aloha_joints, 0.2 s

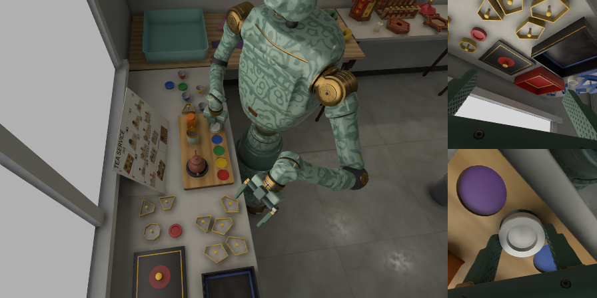R joints 2 27 -44 123 63 -127 66, 244 -144 49, 0 0 -100, -51 86 0, 55. L joints 14 49 -9 129 66 -101 66, 466 332 270, 64 0 -77, -1 100 0, 110. Torso joints 413. Base. Camera 728 472 1095, -35 -39 -85, -79 62 4
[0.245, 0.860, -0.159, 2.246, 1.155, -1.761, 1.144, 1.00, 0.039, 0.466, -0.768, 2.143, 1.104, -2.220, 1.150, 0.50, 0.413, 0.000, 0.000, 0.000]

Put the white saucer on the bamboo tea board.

[0.245, 0.860, -0.158, 2.246, 1.155, -1.761, 1.143, 1.00, 0.036, 0.471, -0.775, 2.119, 1.069, -2.169, 1.118, 0.42, 0.413, 0.000, 0.000, 0.000]
